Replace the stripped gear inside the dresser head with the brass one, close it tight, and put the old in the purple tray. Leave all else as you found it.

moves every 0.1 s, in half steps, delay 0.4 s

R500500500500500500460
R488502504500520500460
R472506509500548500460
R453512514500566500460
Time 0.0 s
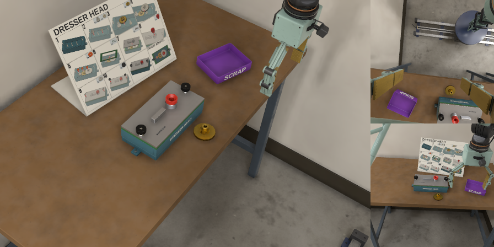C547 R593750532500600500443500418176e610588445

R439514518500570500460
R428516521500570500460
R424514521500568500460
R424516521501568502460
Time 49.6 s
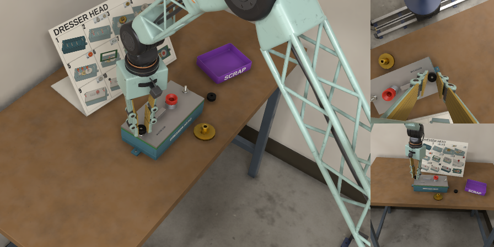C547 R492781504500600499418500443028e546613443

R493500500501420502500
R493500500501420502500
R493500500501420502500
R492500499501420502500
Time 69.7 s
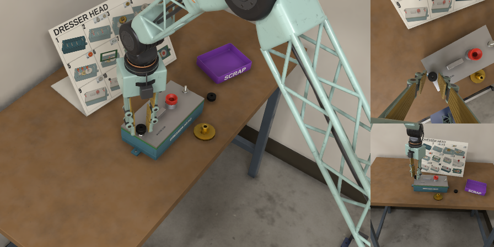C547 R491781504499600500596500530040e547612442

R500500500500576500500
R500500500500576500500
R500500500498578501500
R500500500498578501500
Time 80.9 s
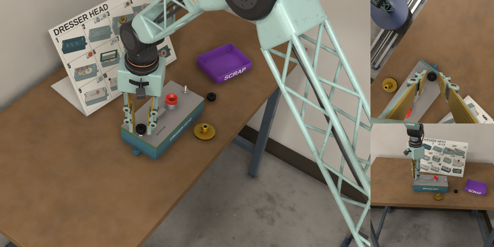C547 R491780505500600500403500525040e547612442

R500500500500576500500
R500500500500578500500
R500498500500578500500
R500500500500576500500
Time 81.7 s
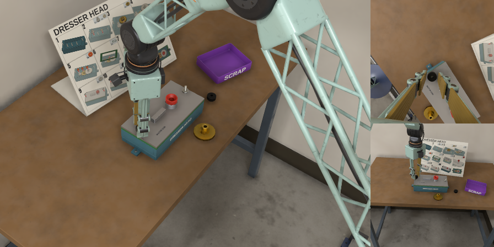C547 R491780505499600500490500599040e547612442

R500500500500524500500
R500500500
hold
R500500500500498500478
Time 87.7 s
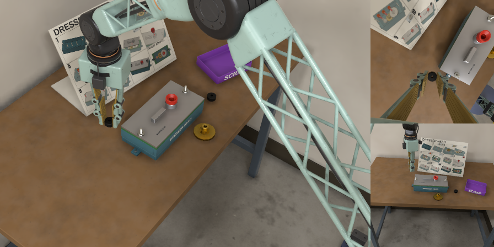C547 R464782509502600499597498477028e531628444

R497540500
R500526500501500502519
R500512500
hold
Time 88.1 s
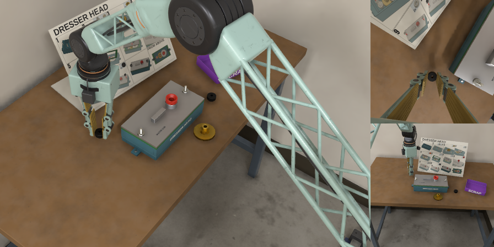C547 R459796509501600500597499477028e526637447

hold
hold
hold
hold
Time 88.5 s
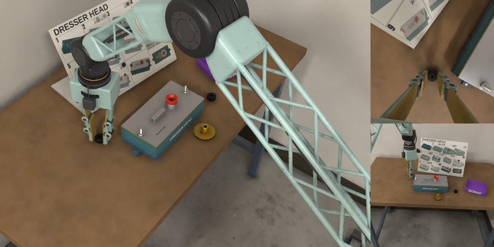C547 R459800509500600500597500477046e525639447

hold
R500484500
R500464500500500500486
R503442500
R507430502500504500500
R523424508500510500500
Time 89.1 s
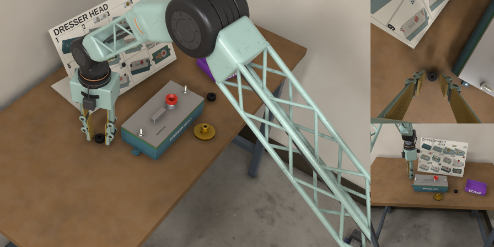C547 R459799509500600500597500477048e525638447

R543424515499512498500
R564434523499514498500
R576442529499516498500
R585454532499514498500
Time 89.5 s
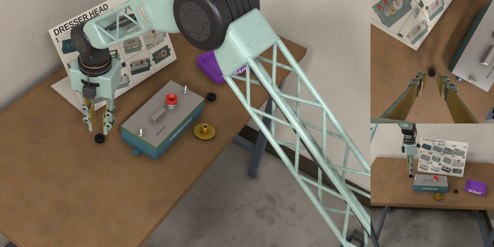C547 R461784510499600501596501473034e530628444

R588464532498514497500
R591474532498516497500
R592484534499516498500
R588498532499514498500
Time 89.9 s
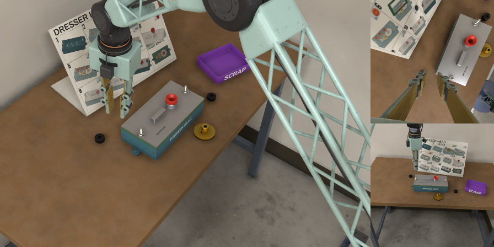C547 R478771516499600501593502463034e543617444

R577510527498514497500
R553524518499514496500
R528532511500514497500
R510522503
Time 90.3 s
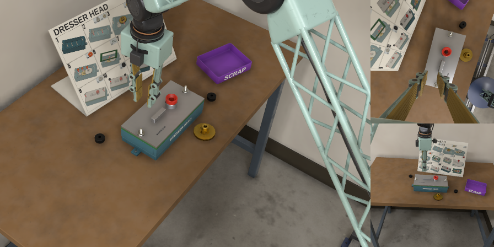C547 R498767523498600501588502452034e555611447

R503506500500502497500
hold
hold
R499518498
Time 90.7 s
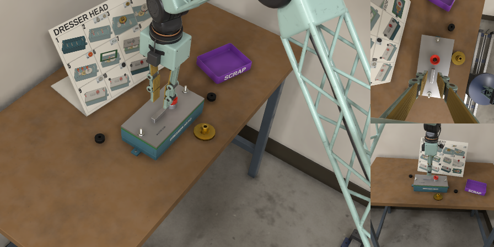C547 R506772526499600500583501444034e558612451

R499534498
R500546500
R500544500
R499536498
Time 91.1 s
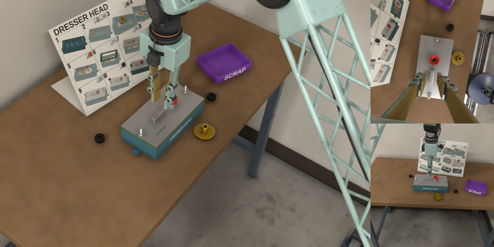C547 R506773525500600500583500444034e557613451

R499526498
R500512500
hold
hold
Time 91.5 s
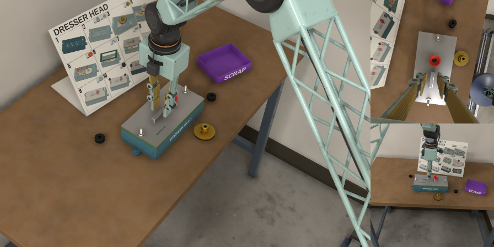C547 R505783525500600500583500444034e555618455

R500500500500500500466
R500500500
hold
hold
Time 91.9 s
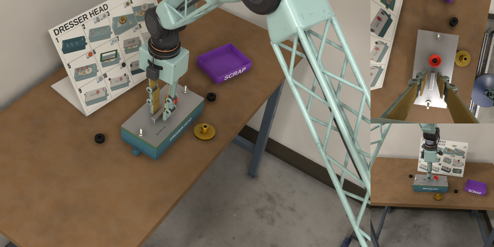C547 R505784525500600500583500444034e555619455

hold
hold
hold
hold
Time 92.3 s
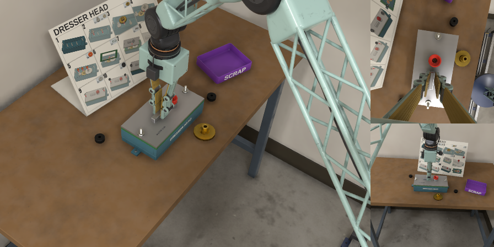C547 R505784525500600500583500444015e555619455

R500492500
R500486500
R500478500
R500476500
R500470500502500499500
R498468501
R500468500
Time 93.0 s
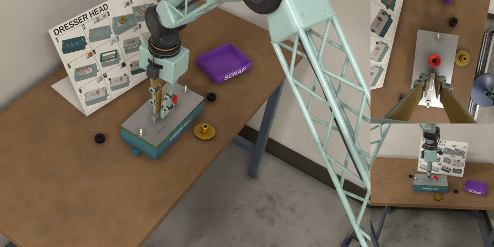C547 R505782525500600500583500444015e555618454

R499470498
R489464488
R479460478
R469466468
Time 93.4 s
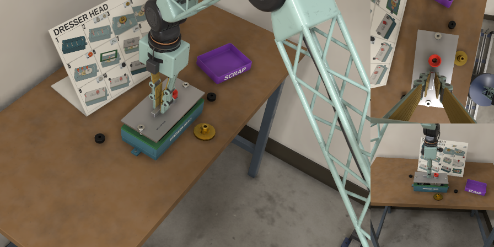C547 R505777525500600500583500444015e556615452

R464474462
R459482458
R458486456
R459490458
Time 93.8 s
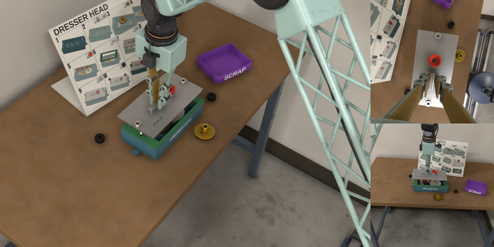C547 R501770521500600500583500444015e556610447

R459490458
R458492459
R458494456
R458496456
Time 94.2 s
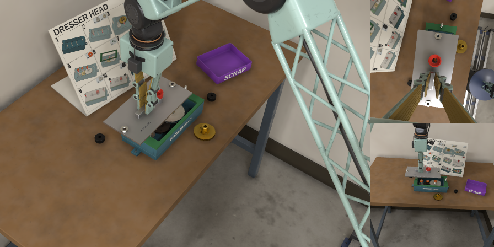C547 R492767512501600501583500444015e551608441

R459498458
R459500458
R459502458
R458502456
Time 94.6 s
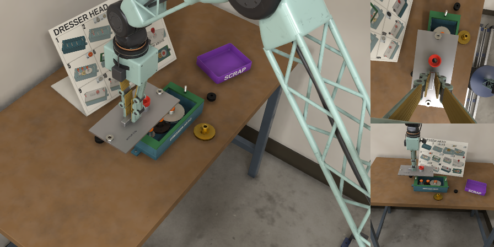C547 R482767502501600501583500444015e545608436

R459502458
R459504458
R459506458
R459510458
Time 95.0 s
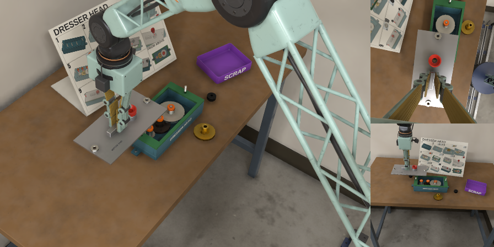C547 R473768493501600500583500444015e540609431

R461510457
R459512458
R460514460
R462518461
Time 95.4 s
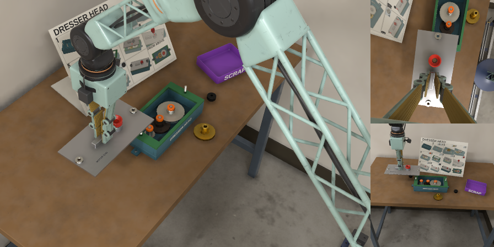C547 R464771484501600500583500444015e534610426

R463520460
R464524462
R466528463
R469532468
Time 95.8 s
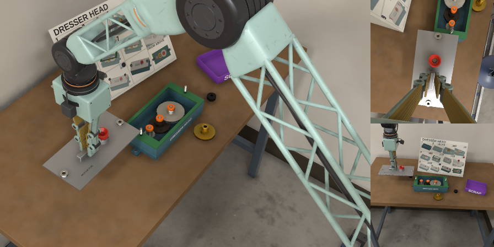C547 R455775475501600500583499444015e527613422

R471536471
R478544477
R483548483
R490548490
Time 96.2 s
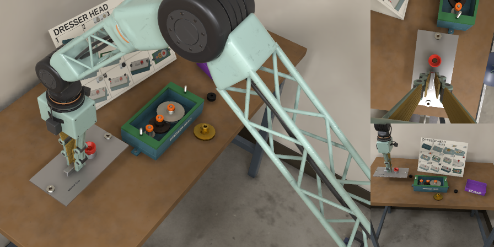C547 R447782467501600500583499444015e520618419

R496548495
R499536498
R500528500501500502518
R501512502
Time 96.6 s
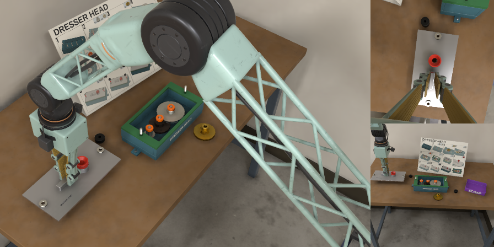C547 R443793463501600500583499444015e514625419

hold
R502502499
hold
hold
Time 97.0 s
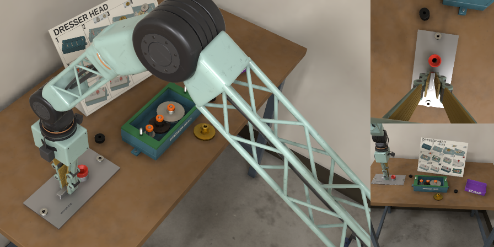C547 R443800463500600500583500444017e512629420

hold
hold
R500486500
R500472500
R500456500
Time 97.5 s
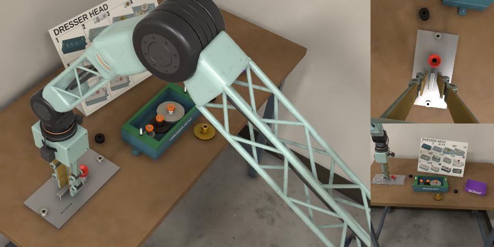C547 R443800462500600501583500444033e512629420

R502450503499500498506
R514444512
R527444527
R547448547
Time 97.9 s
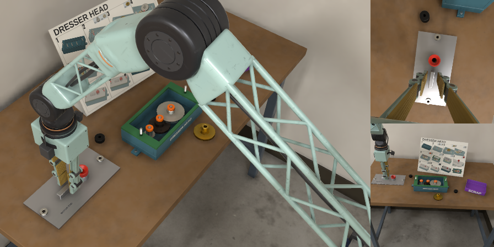C547 R443795463500600501583501444033e514625419

R562456564
R571466572
R570474575
R573480575
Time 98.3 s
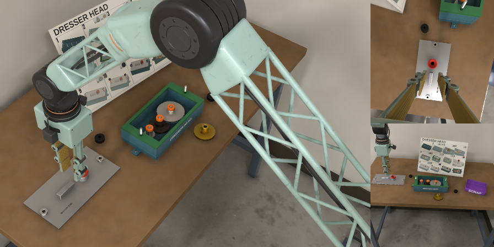C547 R449782468500600501583501444039e522618420

R576484576
R575488574
R573492575
R574496577
